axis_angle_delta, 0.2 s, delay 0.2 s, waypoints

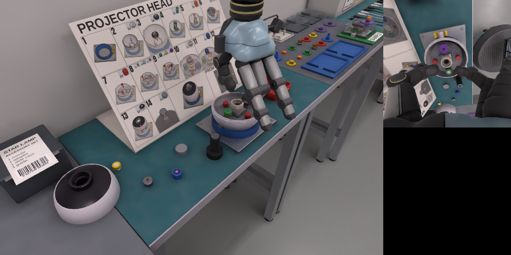R 551 -378 98, 0 -1 -100, -93 36 0, 34, tips 0 -30 158, 30 125 157, 0 27 161, -30 124 158. Camera 313 73 439, 49 -57 -66, -78 -62 -4

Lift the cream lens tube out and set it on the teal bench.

position: -0.1 -0.1 -1.0; rotation: 0.26 0.30 -0.92 0.3; gripper: 3.3; thumb: 0.0 0.1 0.0; index: 0.0 0.0 0.0; middle: 0.0 0.0 0.0; ring: 0.0 0.2 -0.1
